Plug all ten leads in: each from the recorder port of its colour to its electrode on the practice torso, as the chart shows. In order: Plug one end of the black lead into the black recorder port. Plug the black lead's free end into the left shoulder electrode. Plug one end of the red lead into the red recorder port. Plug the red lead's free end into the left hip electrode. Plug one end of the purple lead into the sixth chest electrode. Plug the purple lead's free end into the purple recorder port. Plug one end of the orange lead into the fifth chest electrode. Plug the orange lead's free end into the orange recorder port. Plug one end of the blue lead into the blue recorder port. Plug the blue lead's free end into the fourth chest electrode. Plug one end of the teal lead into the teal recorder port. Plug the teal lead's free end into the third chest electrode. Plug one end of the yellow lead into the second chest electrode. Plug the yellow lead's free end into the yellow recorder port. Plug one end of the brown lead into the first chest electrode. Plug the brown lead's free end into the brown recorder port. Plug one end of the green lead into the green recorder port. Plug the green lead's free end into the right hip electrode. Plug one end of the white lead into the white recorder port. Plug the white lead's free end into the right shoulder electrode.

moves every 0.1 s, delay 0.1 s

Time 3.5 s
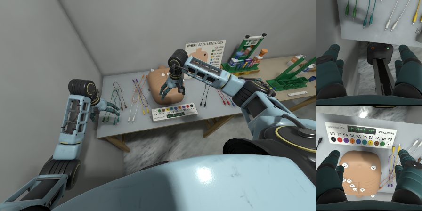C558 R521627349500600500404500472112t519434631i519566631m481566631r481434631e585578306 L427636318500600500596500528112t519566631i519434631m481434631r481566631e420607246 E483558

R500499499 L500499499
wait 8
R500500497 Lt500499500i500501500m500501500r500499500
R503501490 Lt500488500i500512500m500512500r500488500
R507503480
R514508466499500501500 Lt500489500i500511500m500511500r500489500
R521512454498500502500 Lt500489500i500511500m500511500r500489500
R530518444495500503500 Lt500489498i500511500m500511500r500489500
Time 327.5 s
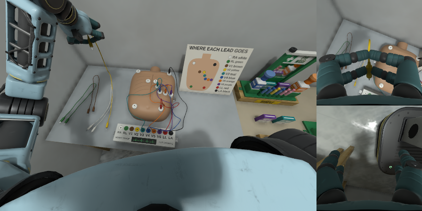C563 R576732218501600495402500478112t519434631i519566631m481566631r481434631e573602206 L434560357486579560597498524000t519504607i519494607m481489608r481510607e406570280 E491562

L498418524520510505500
L498419524521507505500
L496420526522503505500e506464509
L494423527523500505500e507464508
L492430528522499505500
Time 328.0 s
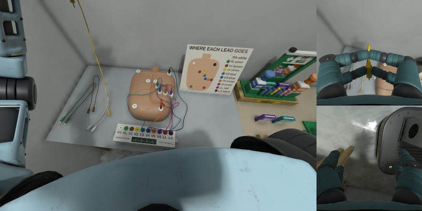C563 R576732218501600495402500478112t519434631i519566631m481566631r481434631e573602206 L433529368489561579599500513000t519504607i519494607m481489608r481510607e408555286 E491562

L489439527521499504500
L487449527519499503500
L485456527516499502500
L485459526515498502500
L487461523514496501500
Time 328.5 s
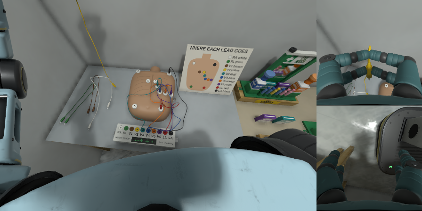C563 R576732218501600495402500478112t519434631i519566631m481566631r481434631e572602206 L429507379486540591599501515000t519504607i519494607m481489608r481510607e411545288 E491562

L490462521515494502500
L491465519515492502500
L491473518513493502500
L489482517511494502500
L487491517508497502500
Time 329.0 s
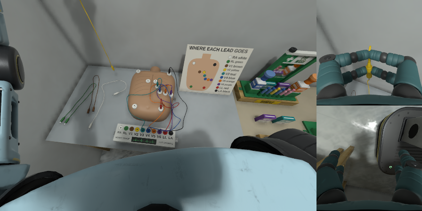C563 R576732218501600495402500478112t519434631i519566631m481566631r481434631e572602206 L424493387478524595598501522000t519504607i519494607m481489608r481510607e416538289 E491562

L485498516506499501500
L486501513
L489501510
hold
hold
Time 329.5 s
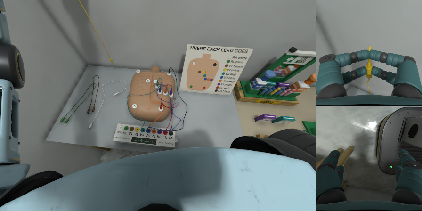C563 R576732218501600495402500478112t519434631i519566631m481566631r481434631e573602206 L420492393477517596597500524000t519504607i519494607m481489608r481510607e417537289 E491562

hold
hold
hold
hold
hold
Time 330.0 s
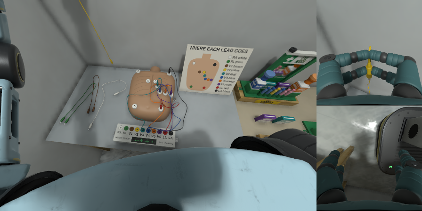C563 R576732218501600495402500478112t519434631i519566631m481566631r481434631e573602206 L419492394477517596597500524000t519504607i519494607m481489608r481510607e417537290 E491562

L500499498
hold
hold
hold
hold
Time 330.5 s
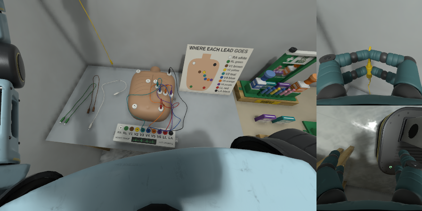C563 R576732218501600495402500478112t519434631i519566631m481566631r481434631e573602206 L419492394477517596597500524000t519504607i519494607m481489608r481510607e417537290 E491562

hold
hold
L500499498
hold
hold
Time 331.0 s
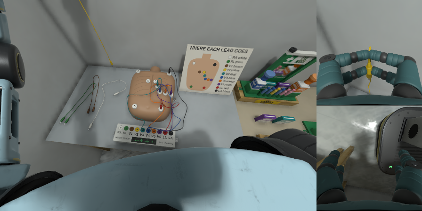C563 R576732218501600495402500478112t519434631i519566631m481566631r481434631e573602206 L419492394477517596597500524000t519504607i519494607m481489608r481510607e417537290 E491562

hold
hold
hold
Lt500491493
hold
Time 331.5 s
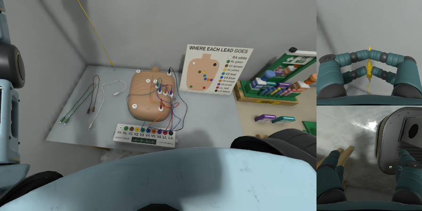C563 R576732218501600495402500478112t519434631i519566631m481566631r481434631e573602206 L419492394477517596597500524000t519505608i519494607m481489608r481510607e417537289 E491562

hold
hold
hold
hold
hold
